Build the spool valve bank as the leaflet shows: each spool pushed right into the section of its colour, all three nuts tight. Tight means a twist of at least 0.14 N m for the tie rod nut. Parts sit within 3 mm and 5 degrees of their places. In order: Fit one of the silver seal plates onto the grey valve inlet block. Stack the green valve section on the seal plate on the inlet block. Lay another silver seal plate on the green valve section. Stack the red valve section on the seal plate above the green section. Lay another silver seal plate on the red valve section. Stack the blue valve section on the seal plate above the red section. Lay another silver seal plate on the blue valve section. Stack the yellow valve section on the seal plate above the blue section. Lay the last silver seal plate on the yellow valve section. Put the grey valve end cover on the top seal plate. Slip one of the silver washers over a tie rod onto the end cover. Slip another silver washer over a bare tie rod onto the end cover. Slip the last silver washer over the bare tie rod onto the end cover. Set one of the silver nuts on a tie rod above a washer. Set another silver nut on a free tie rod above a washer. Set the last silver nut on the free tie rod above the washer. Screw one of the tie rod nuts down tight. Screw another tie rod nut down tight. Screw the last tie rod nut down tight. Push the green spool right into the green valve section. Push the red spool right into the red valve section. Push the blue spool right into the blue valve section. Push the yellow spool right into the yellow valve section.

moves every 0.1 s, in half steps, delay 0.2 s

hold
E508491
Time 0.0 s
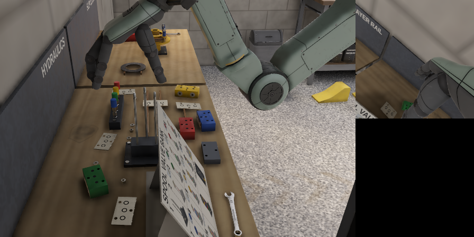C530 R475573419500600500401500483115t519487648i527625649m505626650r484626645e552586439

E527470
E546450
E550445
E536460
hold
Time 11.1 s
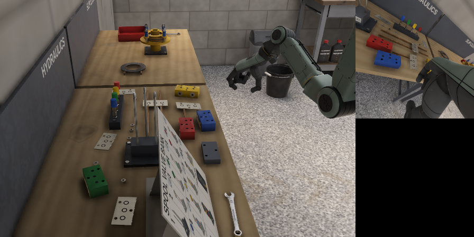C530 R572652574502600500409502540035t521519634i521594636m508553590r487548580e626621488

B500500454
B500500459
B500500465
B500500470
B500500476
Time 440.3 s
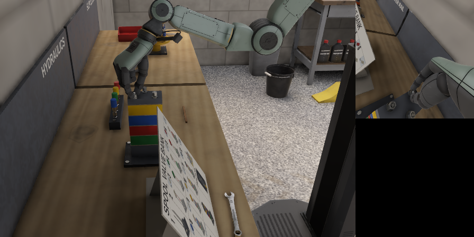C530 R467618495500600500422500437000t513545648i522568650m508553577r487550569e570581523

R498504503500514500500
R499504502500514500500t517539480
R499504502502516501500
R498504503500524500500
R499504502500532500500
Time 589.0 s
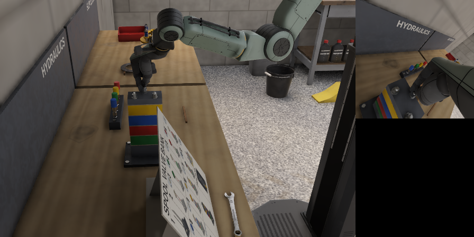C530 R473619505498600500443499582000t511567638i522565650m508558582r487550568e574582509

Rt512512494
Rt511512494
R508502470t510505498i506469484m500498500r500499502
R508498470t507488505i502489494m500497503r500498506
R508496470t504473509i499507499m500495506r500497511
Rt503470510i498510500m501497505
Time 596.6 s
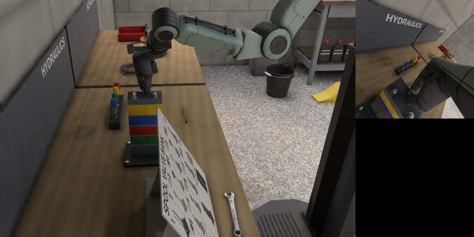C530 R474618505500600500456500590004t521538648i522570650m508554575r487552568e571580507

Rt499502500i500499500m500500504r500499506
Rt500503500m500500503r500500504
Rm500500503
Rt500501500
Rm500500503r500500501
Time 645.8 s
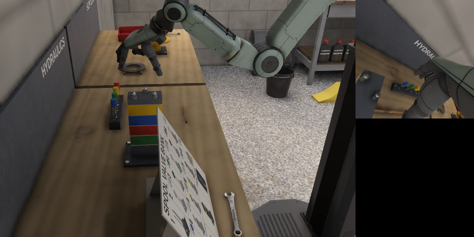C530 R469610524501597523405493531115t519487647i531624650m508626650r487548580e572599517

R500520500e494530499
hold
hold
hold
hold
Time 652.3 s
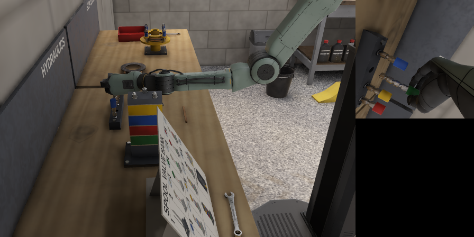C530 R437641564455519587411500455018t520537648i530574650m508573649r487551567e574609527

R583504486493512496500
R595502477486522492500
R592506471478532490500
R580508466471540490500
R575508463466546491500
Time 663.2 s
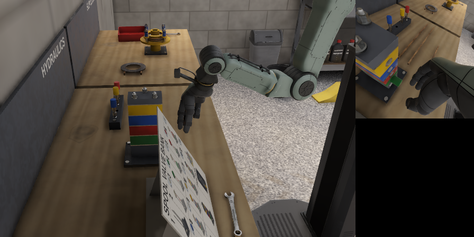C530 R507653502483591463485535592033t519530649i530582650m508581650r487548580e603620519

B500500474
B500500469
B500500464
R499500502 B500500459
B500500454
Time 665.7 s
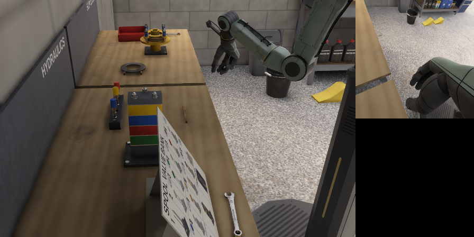C530 R550653632459591495570535562033t519530649i530582650m508581650r487548580e616620559

B500500462
B500500467
B500500473
B500500478
R497500500 B500500484
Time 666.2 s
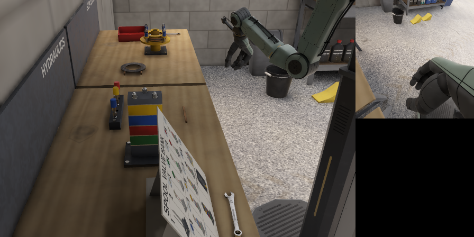C530 R568653645459591501579535550033t519530649i530582650m508581650r487548580e621620564

B500500490
B501500495
B505500499
B514500500
R498502501 B525500500
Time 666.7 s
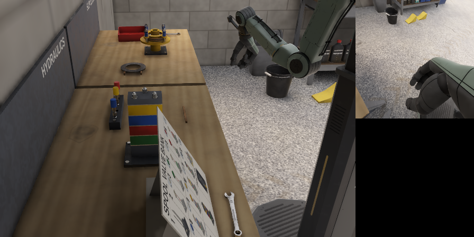C530 R574653649459591504582535545033t519530649i530582650m508581650r487548580e623620565

B536500500
B545500500
B551500500
B555500500
B555500500
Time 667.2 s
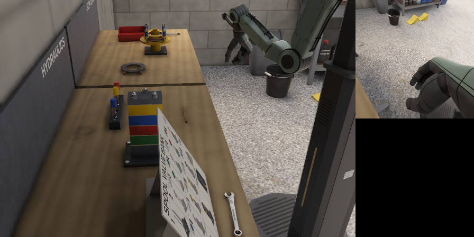C530 R568653663459591504582535545033t519530649i530582650m508581650r487548580e617620579

B553500499
B549500499
B543500500
B534500500
B523500500
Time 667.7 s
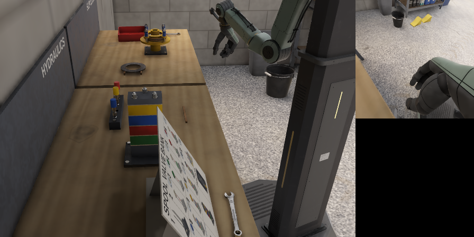C530 R556653688459591504582535545033t519530649i530582650m508581650r487548580e604620606

B512500500
B503500501
B499500506
B499500512
B500500519
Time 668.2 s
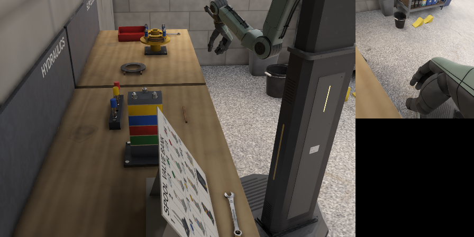C530 R551653701459591503582535545033t519530649i530582650m508581650r487548580e600620616

B500500524
B500500529
R499498498500498500500 B500500534
B500500540
B500500544
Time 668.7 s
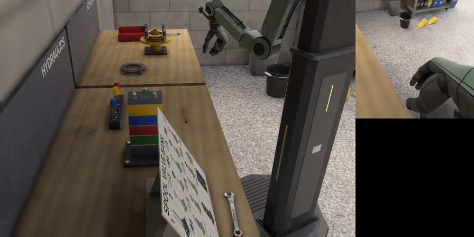C530 R542653695459591500578535551033t519530649i530582650m508581650r487548580e597620614

B500500548
B500500552
R499500498 B500500556
B500500560
B500500562
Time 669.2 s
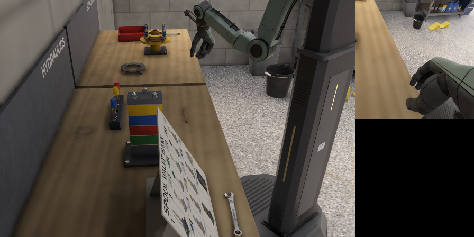C530 R523653679459591493567535565033t519530649i530582650m508581650r487548580e591620609

B500500564
B500500566
B500500567
B500500568
B500500569
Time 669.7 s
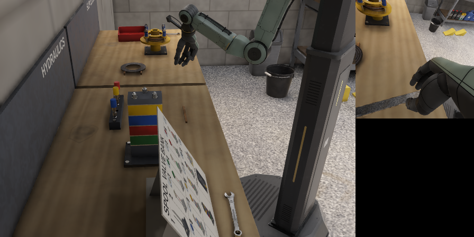C530 R501653652462591483550535579033t519530649i530582650m508581650r487548580e585620601

B500500568
B500500567
B500500566
B500500565
B500500562
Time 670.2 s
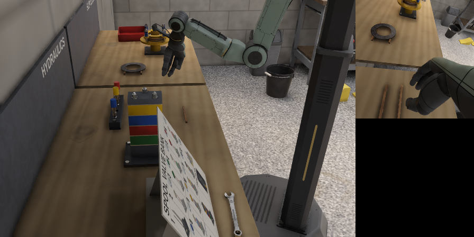C530 R487653617468591474527535590033t519530649i530582650m508581650r487548580e580620590

B500500559
B500500556
B500500553
B500500549
B500500545
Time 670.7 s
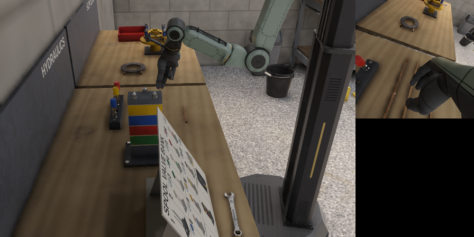C530 R482653584475591467506535593033t519530649i530582650m508581650r487548580e579620580

B500500540
B500500535
R501500503 B500500530
B500500524
B500500518
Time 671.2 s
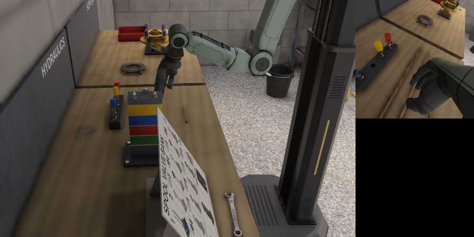C530 R483653561481591464490535593033t519530649i530582650m508581650r487548580e579620573

B500500513
R499500502 B500500507
hold
hold
R496498502504490493500t500499500i500502500m500502500
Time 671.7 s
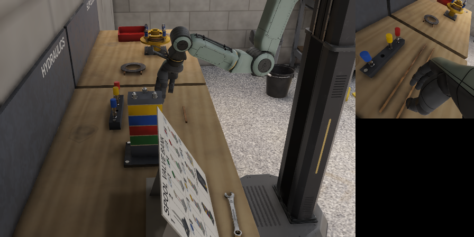C530 R484653552483591462484535592033t519530649i530582650m508581650r487548580e580620570

R490496506508478486500t500498500i500503500m500503500
R478494510514468480500
R468492518520460477500
R461488523525456478500
R456486527528454477500
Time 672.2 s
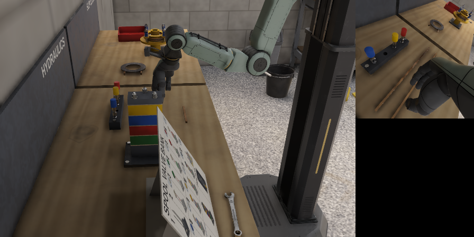C530 R482653554497594467473531591037t519528649i530584650m508584650r487548580e574619569

R453484528531454479500
R452486530533454480500
R450488529535454481500
R450488529535454484500
R449488531537454485500
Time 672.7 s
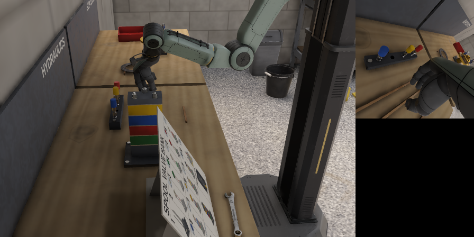C530 R472649562524597495444519581037t519528649i530584650m508584650r487548580e557611565

R450490533537456485500
R450492533538458487500
R450494533539456488500
R453494533541456489500
R456496532543458490500
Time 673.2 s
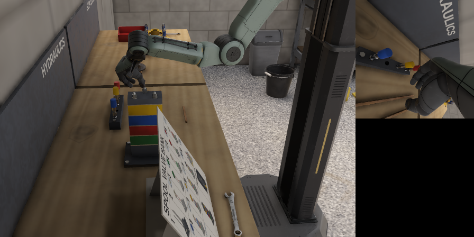C530 R457645574533583544415507551037t519528649i530585650m508584650r487548580e547605561

R456498532542458492500
R458500531542458495500
R461504530543458498500
R467508529542458499500
R473508526540460503500
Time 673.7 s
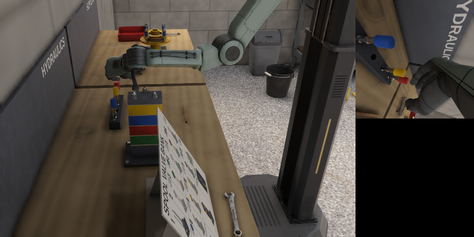C530 R444643585515555583401503516038t519528649i530585650m508584650r487548580e547605560

R481510521536464505500
R489516510526474506500
R498520503516482505500
R502516501507490504500
hold
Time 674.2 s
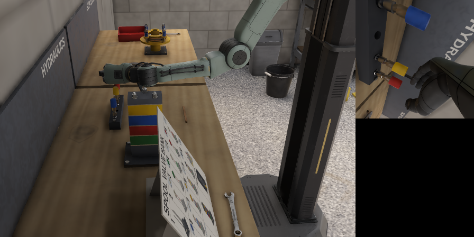C530 R435643591485523596401501484038t519528649i530585650m508584650r487548580e555611564

R500500500
hold
R500504500
R500516500
R500528500
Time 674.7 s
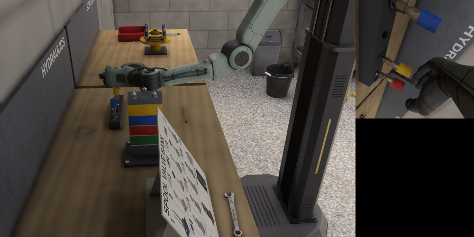C530 R435645591480519596402500480038t519528649i530585650m508584650r487548580e557612565

R500536500
R500538500
R500532500
R500526500
R500516500500498500500
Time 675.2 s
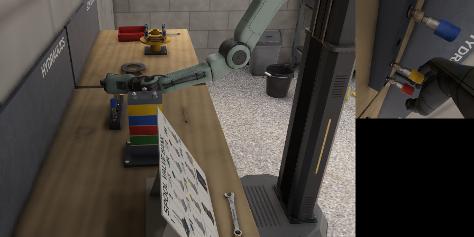C530 R435653592480519596402500480038t519528649i530585650m508584650r487548580e555610565

hold
hold
hold
Rt500503500i500498500m500498500
Rt500506500i500495500m500495500
Ri500495500m500495500
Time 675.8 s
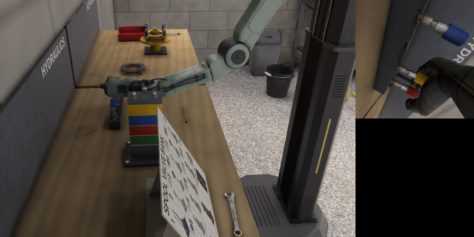C530 R435656592479519596402500479038t519528649i530585650m508584650r487548580e554610564

Rt500505500i500495500m500495500
Rt500504500i500495500m500495500
Rt500504500i500495500m500495500
Rt500504500i500494500m500495500
Rt500501500i500499500m500499500
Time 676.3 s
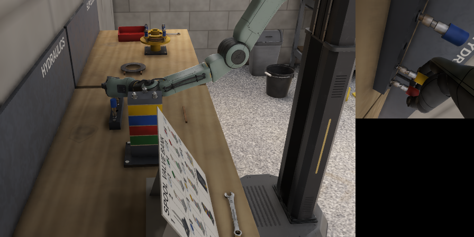C530 R435656592479519596402500479023t519535649i530578650m508577650r487548580e554610564

Rt501510497i499496498m500496498r500500499
Rt502520494i499492497m499492496r500500496
R500498500t503526491i498488496m499488495
R500486500r500500496
R500472500i498487496r500500497
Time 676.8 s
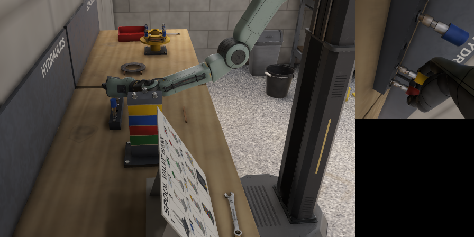C530 R435656592479519596402500479019t520537649i530575650m508575650r487548578e554610564

R500454500t502524492r500500497
R502442501r500500497
R500442500r500501497
R500454500
R500474500r500501497
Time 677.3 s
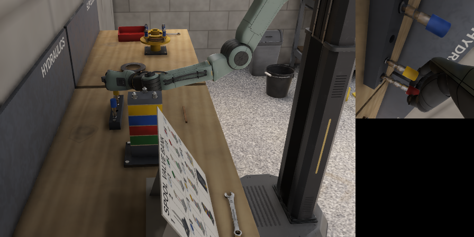C530 R435647591479519596402500479018t520538648i530575650m508574650r487548573e557612565

hold
hold
Rr500502499
R500498500
R500490500e498490499
R500476500e498476499
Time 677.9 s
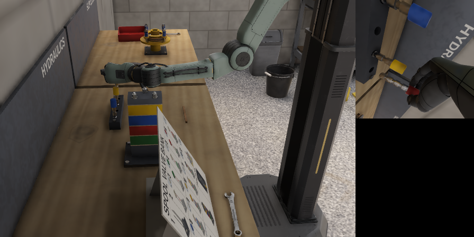C530 R435641592479519596402500479018t520538648i530575650m508574650r487550569e558612566

R500462500e500464500
R502452501e500460500
R502446501e502458501
R502452501e500458500
R500458500e498458499
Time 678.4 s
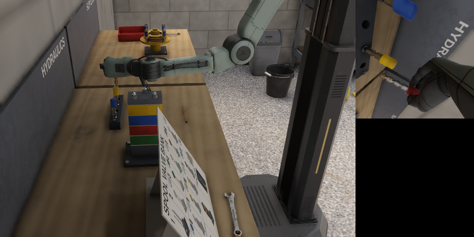C530 R435633592479519596402500479018t520538648i530575650m508574650r487552568e558605566

R500460500e498458499
R500458500e498458499
R500458500e498458499
R501464498e498458499
R501478498e497464498
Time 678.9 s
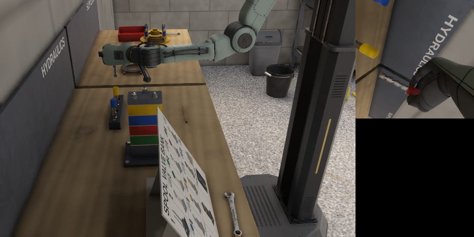C530 R435621592479519596402500479018t520538648i530575650m508574650r487552568e559594566

R500492500
hold
hold
hold
hold
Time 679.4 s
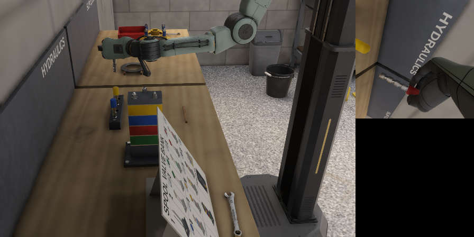C530 R435616592479519596402500479018t520538648i530575650m508574650r487552568e558587566

R506500497492510498500
R515504490481522493500
R533510475469530493500
R552520463461538495500
R569526455457542498500
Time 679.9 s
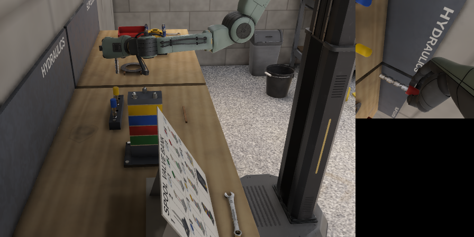C530 R438617590491529595401501490018t520538648i530575650m508574650r487552568e556585564

R577528448455544501500
R581528446456546504500
R583530442456546507500
R585532439457546510500
R586532437459548511500
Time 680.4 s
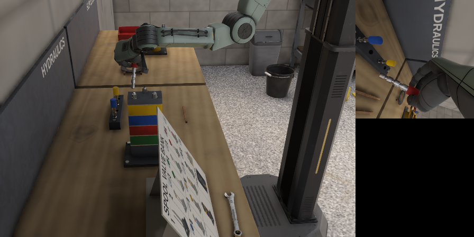C530 R459626576524565572404504528018t520538648i530575650m508574650r487552568e555584560

R584532436460550513500
R583530435461548514500
R581530434462548517500
R579530433462550517500
R577528432464550518500t501524492r499500499
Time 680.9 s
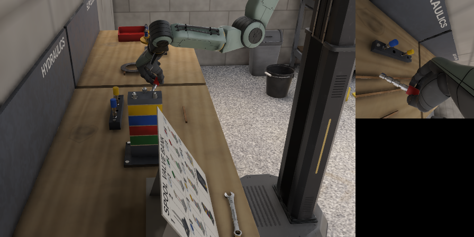C530 R483636556536589528424510564018t519538648i530575650m508574650r487552568e564588560

R576526431467550520500
R571526431471550522500
R566524432473548521500
R561522432475546522500
R557520431478544522500
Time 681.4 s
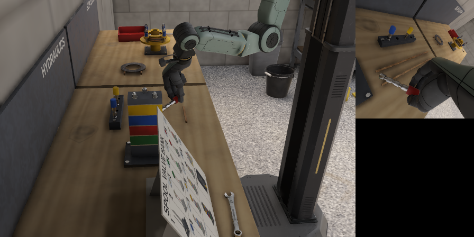C530 R501643537521597489453521586017t519538648i530575650m508574650r486552567e580594564

R555520430480542523500
R550518427483542525500
R545516427487538522500
R533514432492524514500
R519510439
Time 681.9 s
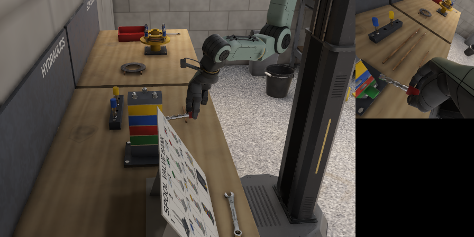C530 R516649515486593467488532594017t519538648i530575650m508574650r486552567e591596567

R497504459
R479500481
R482498494
R496498500
hold
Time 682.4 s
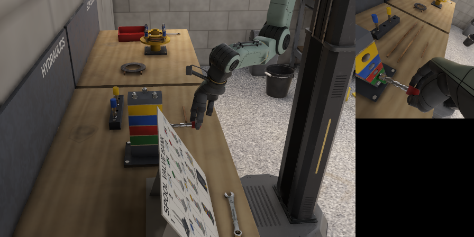C530 R517651503480592466493533594017t519538648i530575650m508574650r486552567e589595561

hold
R496498500497502501500
R491500499497504501500
R490500501499504502500
R492498502
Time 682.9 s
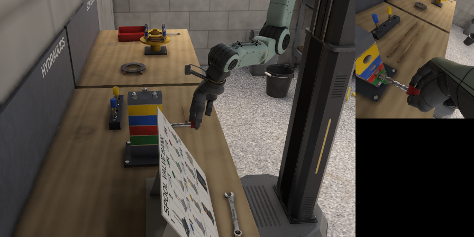C530 R516651503480591465494535594017t519538648i530575650m508574650r486552567e589595561

R493498500
R491500499
R491500499
R489498498
R489498498
